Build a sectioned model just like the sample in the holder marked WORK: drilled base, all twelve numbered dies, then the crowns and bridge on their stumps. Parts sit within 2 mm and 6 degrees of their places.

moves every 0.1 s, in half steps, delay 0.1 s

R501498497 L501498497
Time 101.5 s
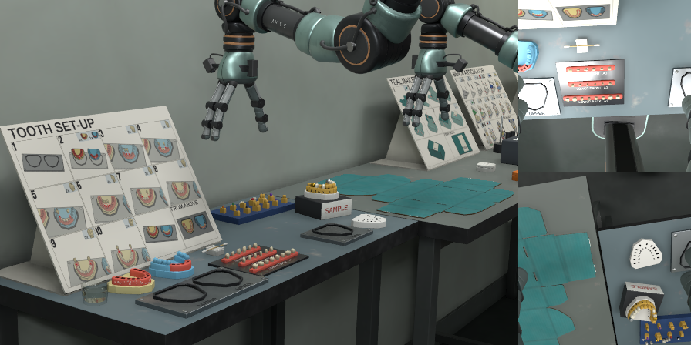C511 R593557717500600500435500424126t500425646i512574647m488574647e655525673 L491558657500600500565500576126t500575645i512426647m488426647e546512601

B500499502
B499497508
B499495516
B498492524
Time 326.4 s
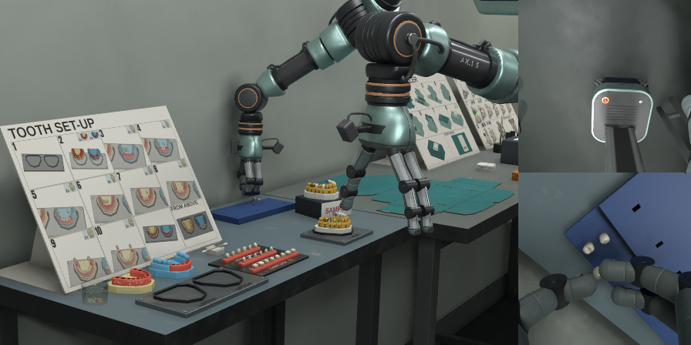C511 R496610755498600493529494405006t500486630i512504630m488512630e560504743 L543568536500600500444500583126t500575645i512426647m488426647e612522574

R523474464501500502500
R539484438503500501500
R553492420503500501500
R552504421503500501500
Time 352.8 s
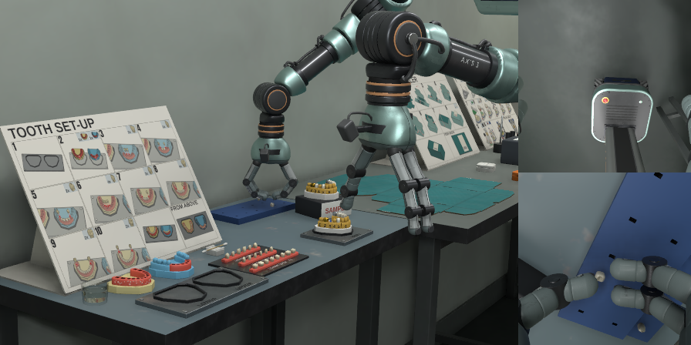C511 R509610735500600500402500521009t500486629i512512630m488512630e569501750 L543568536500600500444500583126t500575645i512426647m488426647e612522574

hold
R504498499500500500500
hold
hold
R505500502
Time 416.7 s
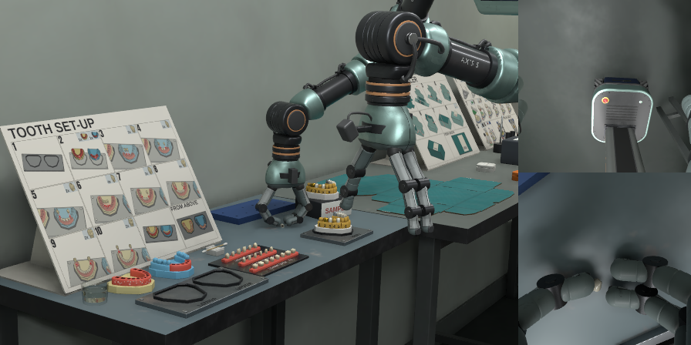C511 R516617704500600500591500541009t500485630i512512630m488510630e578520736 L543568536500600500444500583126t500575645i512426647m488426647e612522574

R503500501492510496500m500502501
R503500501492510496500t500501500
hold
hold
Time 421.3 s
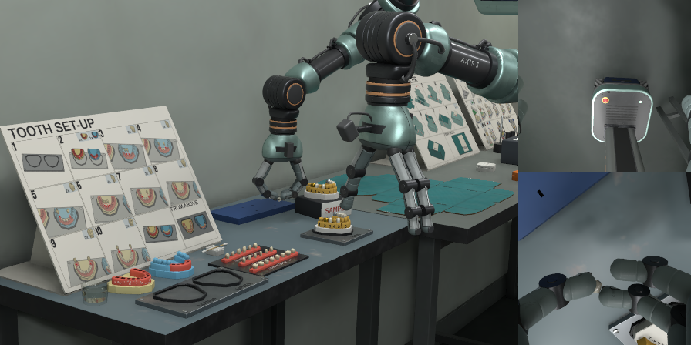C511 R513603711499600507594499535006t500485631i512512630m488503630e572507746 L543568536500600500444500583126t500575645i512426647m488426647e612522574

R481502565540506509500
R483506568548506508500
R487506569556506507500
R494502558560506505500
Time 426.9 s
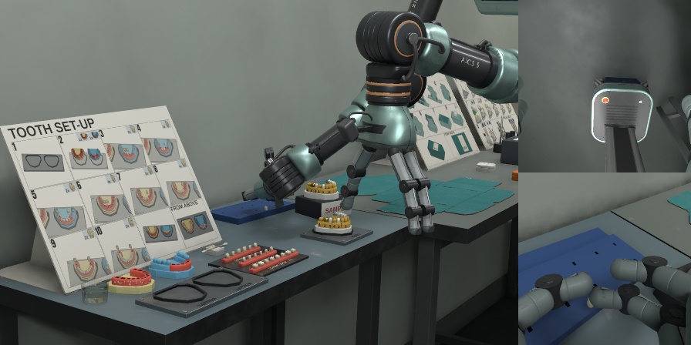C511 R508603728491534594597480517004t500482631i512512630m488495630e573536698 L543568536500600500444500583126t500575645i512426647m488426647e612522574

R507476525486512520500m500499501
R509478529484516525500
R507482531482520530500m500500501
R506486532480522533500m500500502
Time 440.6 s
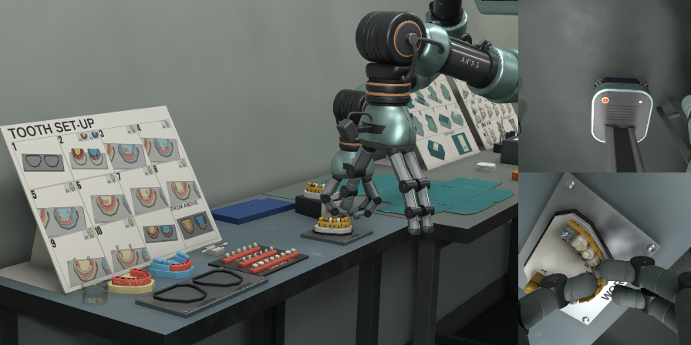C511 R550609688499600502600500508006t500485630i512504630m488512630e605520736 L543568536500600500444500583126t500575645i512426647m488426647e611522574

hold
hold
hold
R500498500
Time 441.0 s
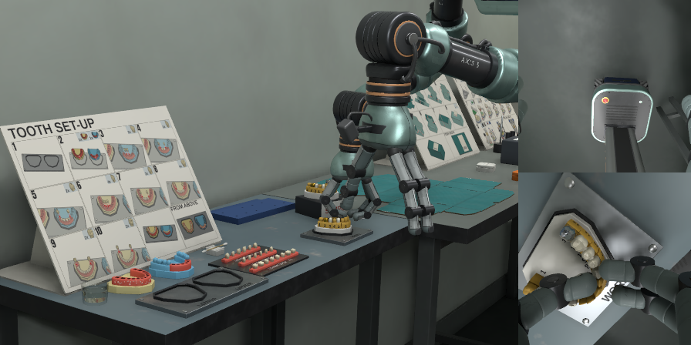C511 R550609688499600502600501508006t500485630i512504630m488512630e605520736 L543568536500600500444500583126t500575645i512426647m488426647e611522574

R498498501t500501500i500499500
Rt500499500i500501500m500501500
Rt500498500i500502500m500502500
Rm500499500
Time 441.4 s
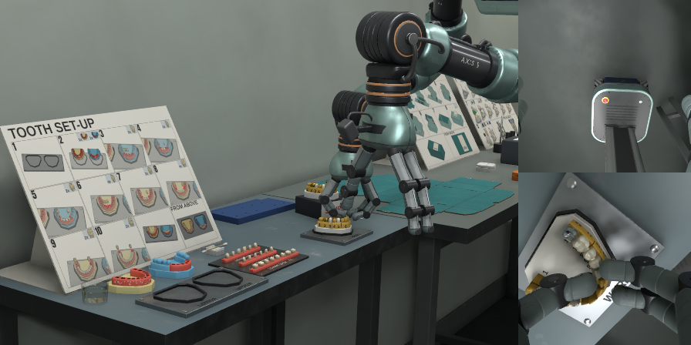C511 R549609688499600502600500508007t500485630i512505630m488513630e604520736 L543568536500600500444500583126t500575645i512426647m488426647e611522574

Rt500500499i500502500m500499500
Rt500502500i500506500
Rt500502500i500506500
hold
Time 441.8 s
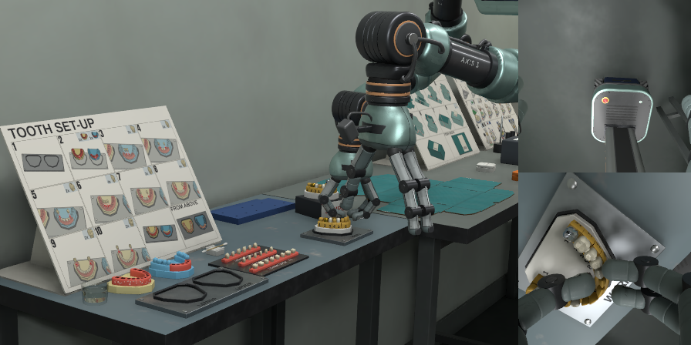C511 R549609688499600502600500508008t500485630i512509630m488512630e604520736 L543568536500600500444500583126t500575645i512426647m488426647e611522574

hold
hold
hold
R504490499
R504482499
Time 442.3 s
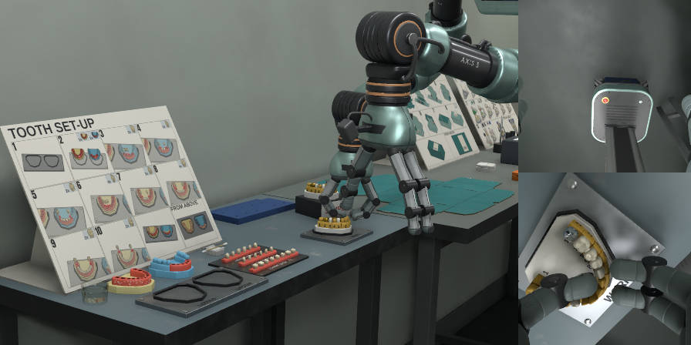C511 R549608688499600502600500508009t500486630i512512630m488512630e604520737 L543568536500600500444500583126t500575645i512426647m488426647e611522574

R503478501
R503476501
R502484499
hold
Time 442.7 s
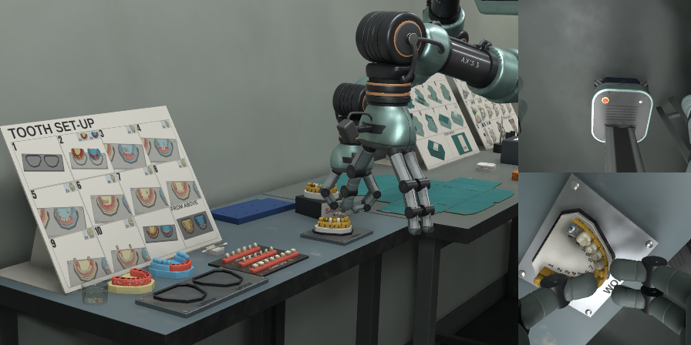C511 R549604688499600502600501509009t500486630i512512630m488512630e603518739 L543568536500600500444500583126t500575645i512426647m488426647e611522574

R502498499
hold
R503494501t500496499i500505500m500504500
R504478500t500488499i500513500m500513500
R509458501498500501500t500481502i500519502m500519502
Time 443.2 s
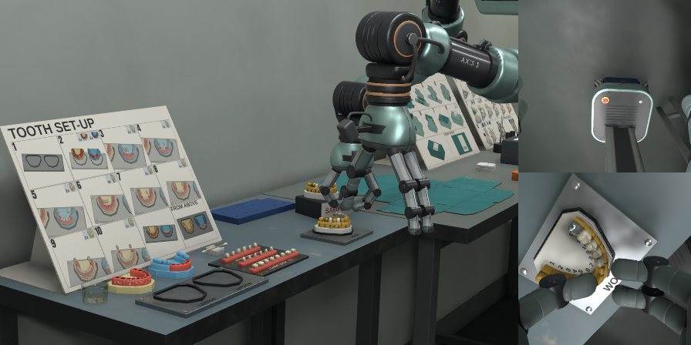C511 R549603688499600502600500508018t500482629i512517630m488516630e602517741 L543568536500600500444500583126t500575645i512426647m488426647e611522574

R513448500t500484502i500516502m500517502
R516446498498500501500i500510501m500510501
R516448498
R516448498497500499500t500499500
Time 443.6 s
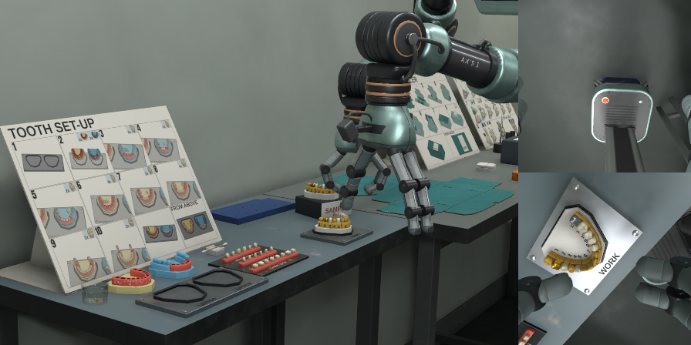C511 R552592688499600501600501508049t500466631i512532632m488532632e597508749 L543568536500600500444500583126t500575645i512426647m488426647e611522574

R513458500
R511468500
R508478499499500498500
R506484500
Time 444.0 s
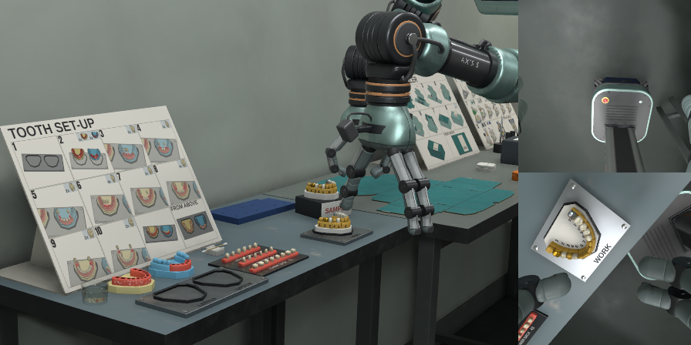C511 R554585688500600500600500508050t500466631i512533632m488533632e589500754 L543568536500600500444500583126t500575645i512426647m488426647e611522574

R504490500
hold
R504498499
hold
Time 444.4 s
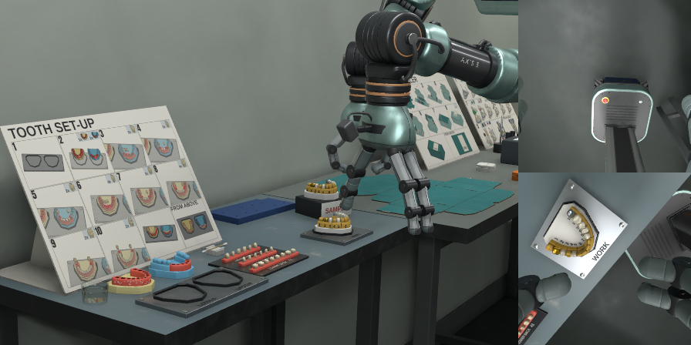C511 R554584688500600500600500508050t500466631i512533632m488533632e587498755 L543568536500600500444500583126t500575645i512426647m488426647e611522574

hold
hold
hold
hold
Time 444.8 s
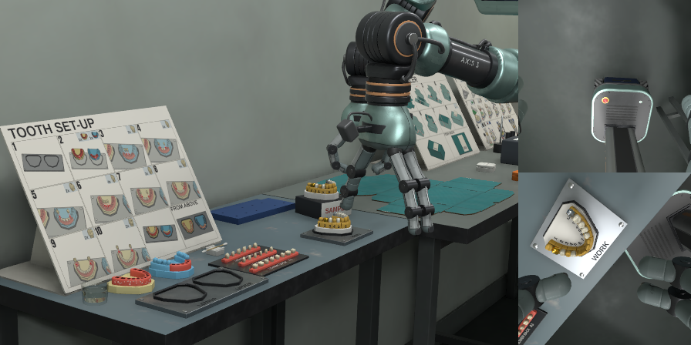C511 R554584688500600500600500508050t500466631i512533632m488533632e587499755 L543568536500600500444500583126t500575645i512426647m488426647e611522574

hold
hold
hold
hold
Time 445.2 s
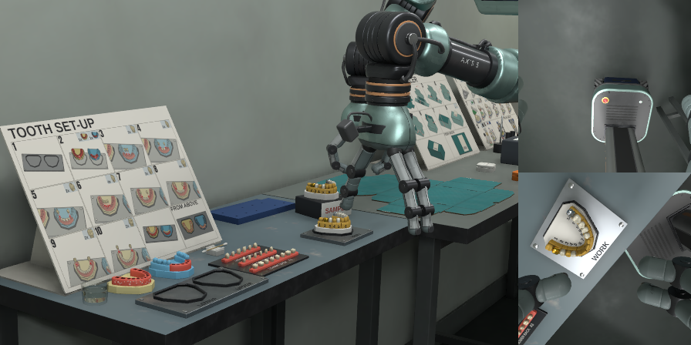C511 R554584688500600500600500508050t500466631i512533632m488533632e587499755 L543568536500600500444500583126t500575645i512426647m488426647e611522574

done
